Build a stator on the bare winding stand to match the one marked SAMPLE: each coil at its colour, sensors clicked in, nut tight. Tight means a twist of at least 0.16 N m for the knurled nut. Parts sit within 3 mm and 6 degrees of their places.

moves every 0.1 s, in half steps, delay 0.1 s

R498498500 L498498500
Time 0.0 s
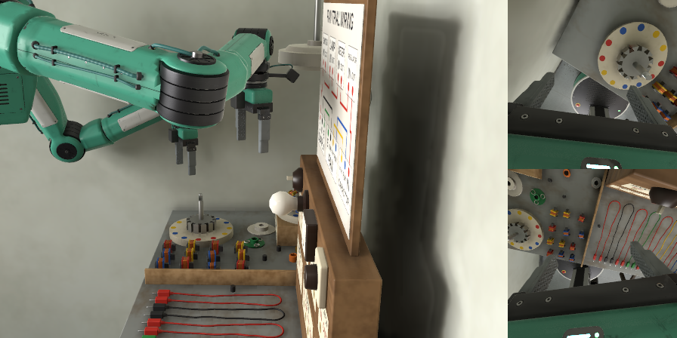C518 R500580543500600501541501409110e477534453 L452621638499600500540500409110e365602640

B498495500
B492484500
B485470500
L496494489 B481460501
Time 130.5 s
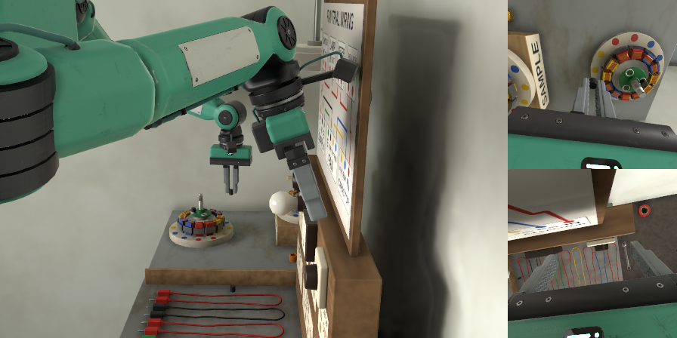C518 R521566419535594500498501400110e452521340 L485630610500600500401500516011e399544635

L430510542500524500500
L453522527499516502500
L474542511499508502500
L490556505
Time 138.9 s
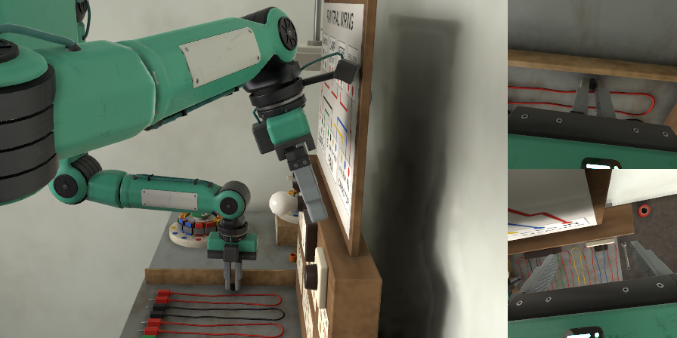C518 R521566418535594500498501400110e452521341 L491661531499600499600501491011e398601549

L494428521500496500500
L487424544500494500500
L477430570500490500500
L469450597499484502500
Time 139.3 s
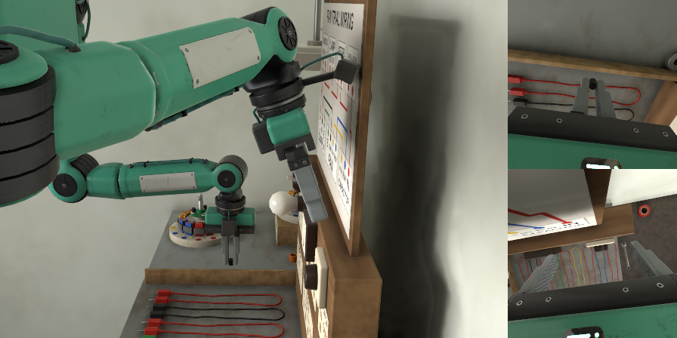C518 R521566418535594500498501400110e452521341 L489646538499600499600501495011e397601552

L465472613499482502500
L465488619502482501500e470490551
L465498619502482501500e468488550
L464500621500482500500e470488544
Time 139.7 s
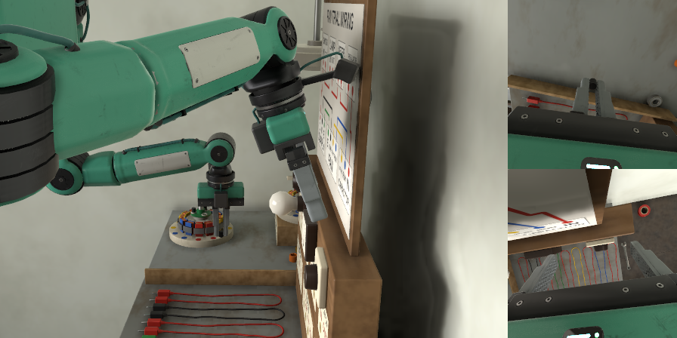C518 R521566418535594500498501400110e452521340 L481641563499600499600501508011e390599561

L462498620500482500500e473488541
L462498620500480500500e477486543
L464500617502480501500
L466500609502484501500
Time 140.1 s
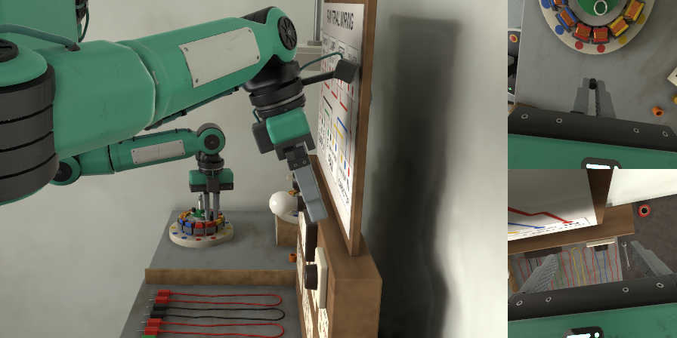C518 R521566418535594500498501400110e452521341 L473641589499600498597502523011e383596571

L471500592500486500500
L479506567500490500500
L487512540503494499500
L493508519
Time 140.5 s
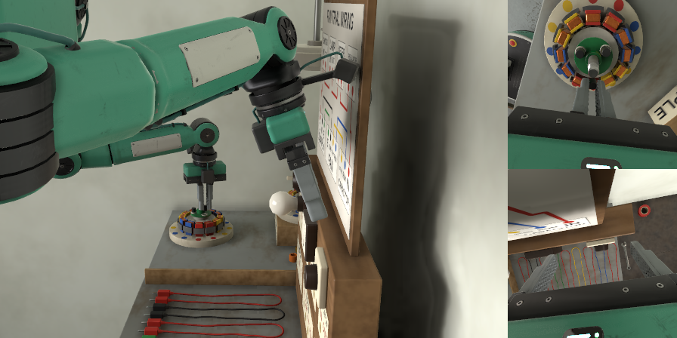C518 R521566419535594500498501400110e452521341 L468643607499600498595502532011e381594577

hold
hold
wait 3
L499500497
hold
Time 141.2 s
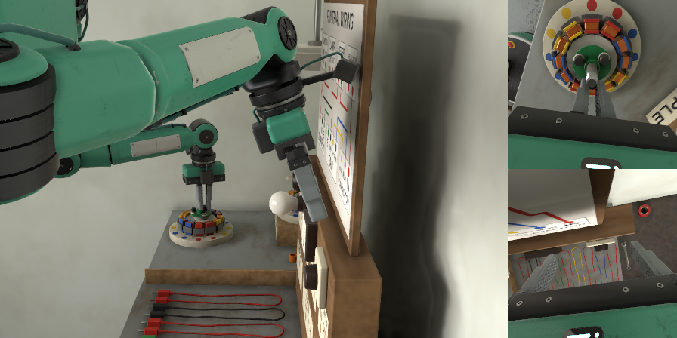C518 R521566419535594500498501400110e452521341 L468643608499600499595501532011e380594578

hold
L498498499
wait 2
L497502501
L497508501
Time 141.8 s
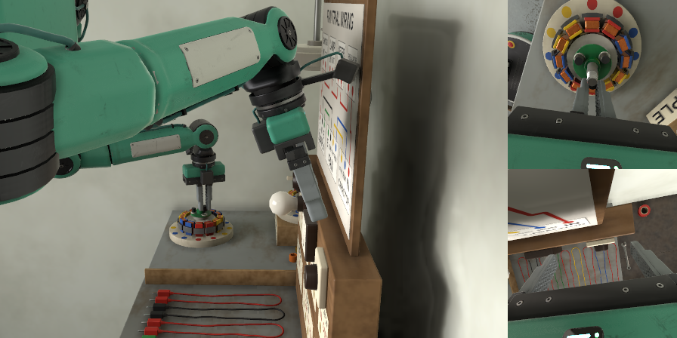C518 R521566419535594500498501400110e452521341 L468644608499600499595501532011e380594577

L497510501
L499510502
L499510502
L498510499
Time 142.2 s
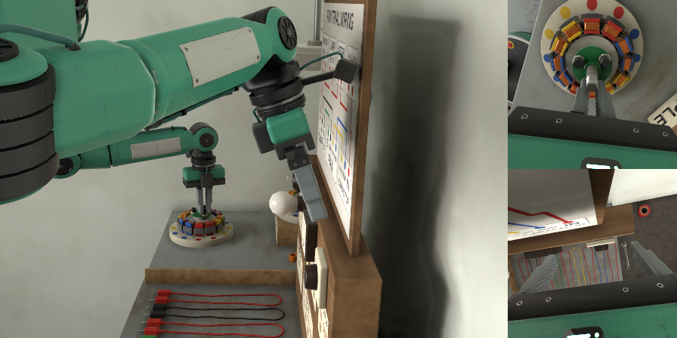C518 R521566419535594500498501400110e452521341 L468646608499600499595501532011e380594577

L496510499
L496514500
L494518500
hold
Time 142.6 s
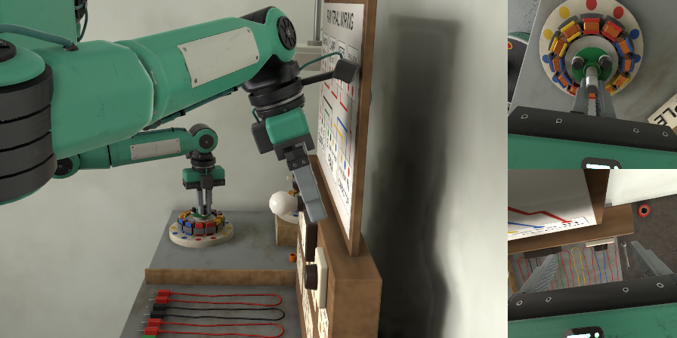C518 R521566418535594500498501400110e452521341 L468647608500600499595501532011e380594577

hold
hold
L496506500
L498500499
L498498499
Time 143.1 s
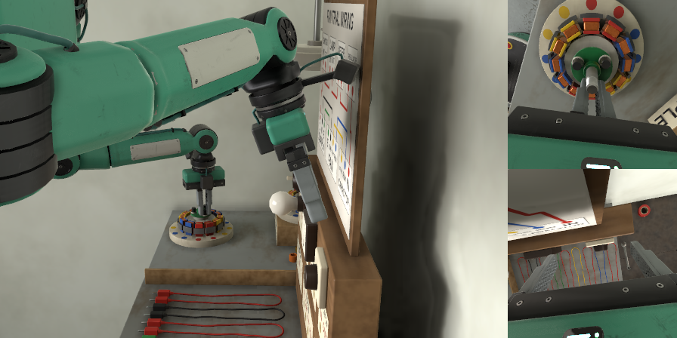C518 R521566418535594500498501400110e452521341 L468647608500600499595501532011e380594577

L498498499499500502510
L498498499500500500509
hold
hold
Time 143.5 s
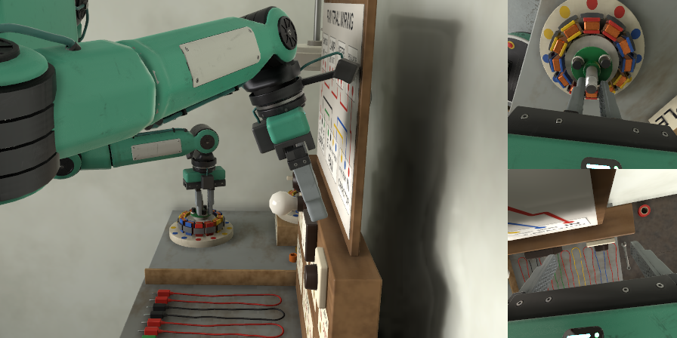C518 R521566419535594500498501400110e452521341 L468647608499600499595502532020e380594577

L497496501
L498488499
L503478497500502500511
L520474488500506500500
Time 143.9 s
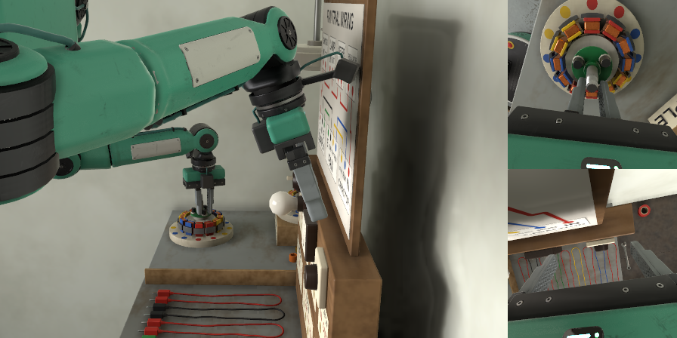C518 R521566419535594500498501400110e452521341 L468646608499600499595501532020e380594577

L538476478500514500500e532500517
L561486464500522500500e551500518
L581496450500530500500
L595498442500534500500
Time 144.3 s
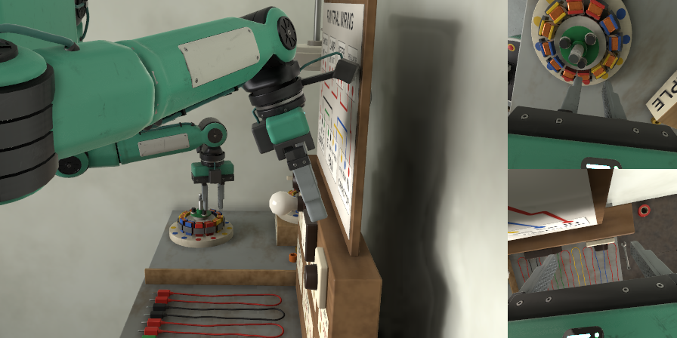C518 R521566419535594500498501400110e452521341 L476641603499600499597501522031e387594580

L598498439498536499500
L599498438498538499500
L599502438500538500500
L601518438500536500500
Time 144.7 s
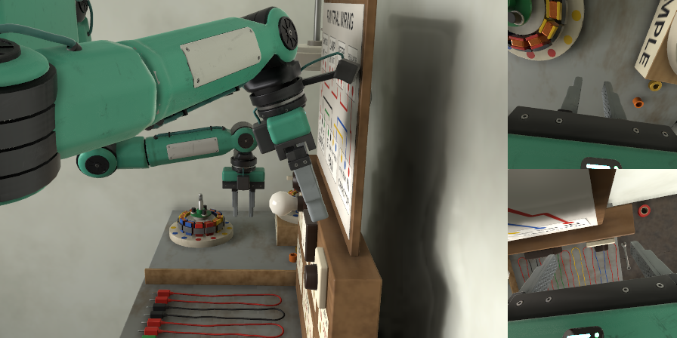C518 R522566419535594500498501400110e452521341 L498641590498600499600502495031e406594580

L598536439499536497500
L590552445499534497500
L576562454499528497500
L553550467499520497500
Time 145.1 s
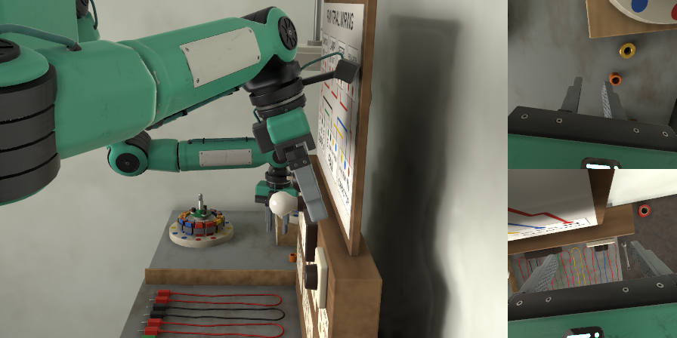C518 R521566419535594500498501400110e452521341 L520649577498600499595502467031e427591575

L531532480501512498500
L512514492
L501504498498502499500
hold
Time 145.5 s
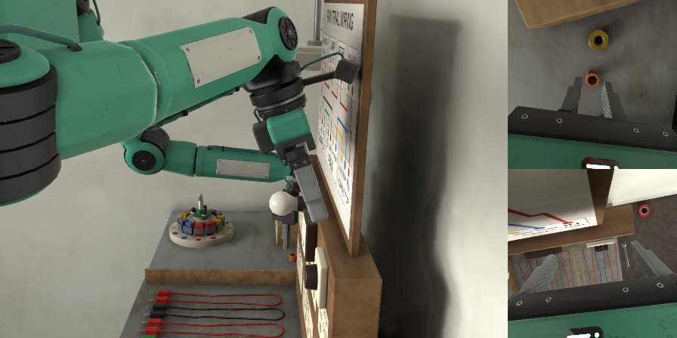C518 R521566418535594500498501400110e452521340 L529657572498600500591502458031e436589571

L497498501
L498500499
L498506499501498498500
L498512499
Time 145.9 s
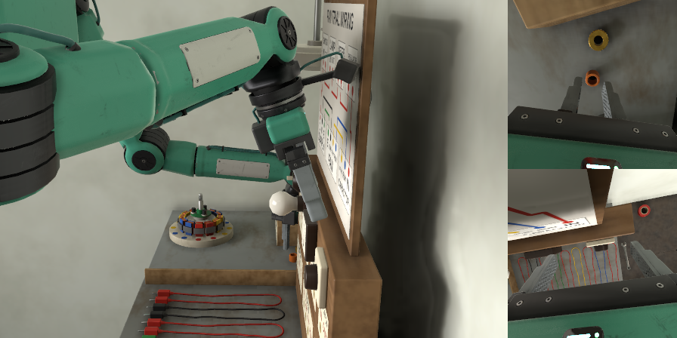C518 R521566419535594500498501400110e452521340 L529657571498600499590501457031e436589571

L497518501
L497518501
L497516501
L497512501
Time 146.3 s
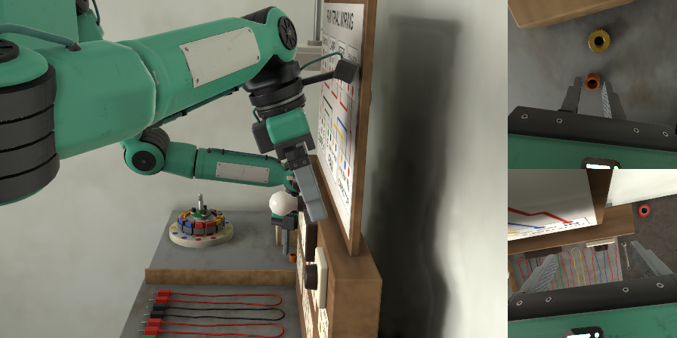C518 R521566418535594500498501400110e452521340 L529661571499600499591501458031e436589570

L499506502
L500502500500500500480
L498500499
hold
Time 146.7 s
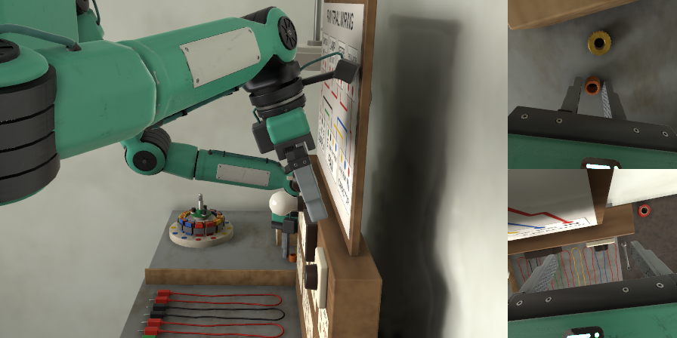C518 R521566419535594500498501400110e452521340 L529663571499600499591501458031e437589570

hold
L497496503
L492488505
L483478511
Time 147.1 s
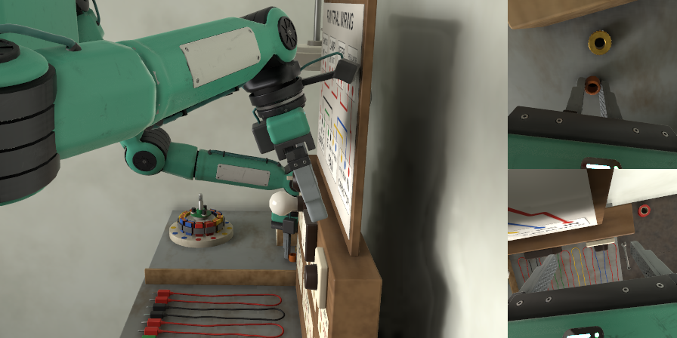C518 R521566419535594500498501400110e452521340 L529662572499600499591501458022e437589570

L463460524
L439440536e438510545
L419418550
L404404559
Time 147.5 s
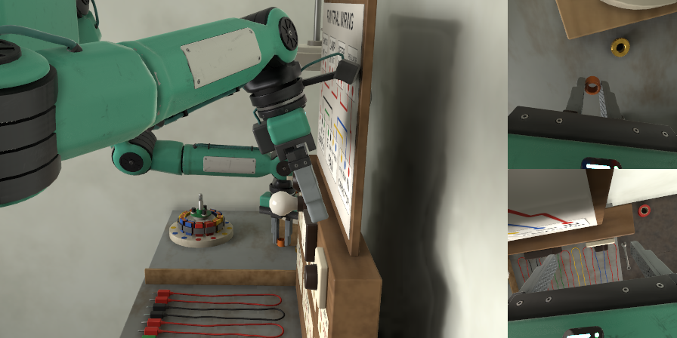C518 R521566418535594500498501400110e452521340 L519652578499600500591500458022e427591576

L398406564
L396418565
L398436564
L398456564
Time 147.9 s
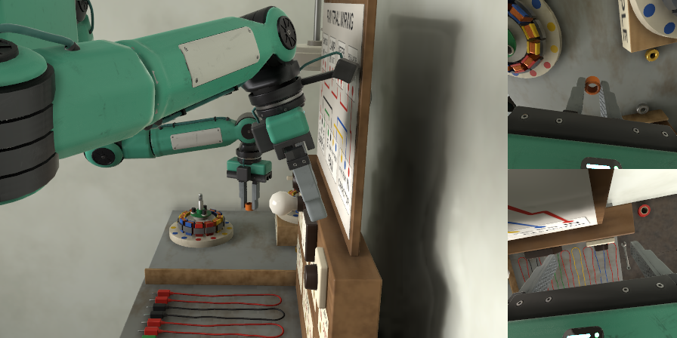C518 R521566419535594500498501400110e452521340 L497633592500600499591500458022e406590589

L396476565
L398490564
L407498558
L420500551
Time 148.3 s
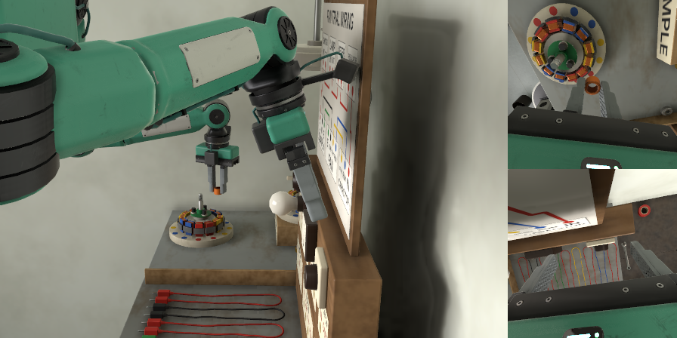C518 R521566419535594500498501400110e452521340 L475629607499600499591500459022e385586597

L444506534
L466512521
L484510509
hold
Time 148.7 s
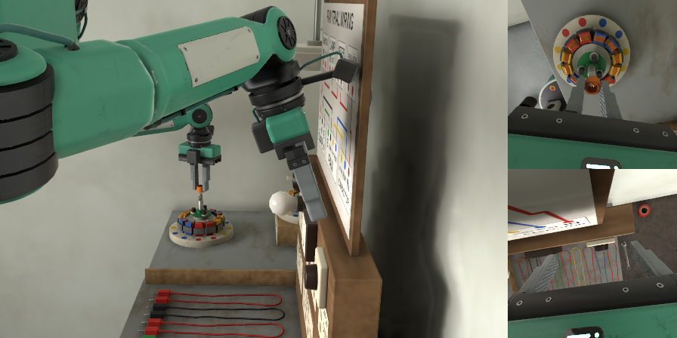C518 R521566419535594500498501400110e452521341 L464631614499600499591500459022e373582598

hold
hold
L498500499
L500504500
L502508501
